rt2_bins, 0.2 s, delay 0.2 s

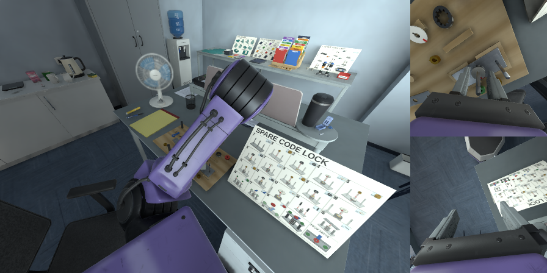R 462 -164 461, 0 0 -100, 0 100 0, 94. L 335 445 42, 0 0 -100, -52 -86 0, 39. Base. Head 56 42. Camera 97 70 627, 42 62 -67, 83 -56 0

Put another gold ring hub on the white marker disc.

0 128 128 128 128 128 128 0 139 142 144 129 127 74 165 128 128 128 128 128
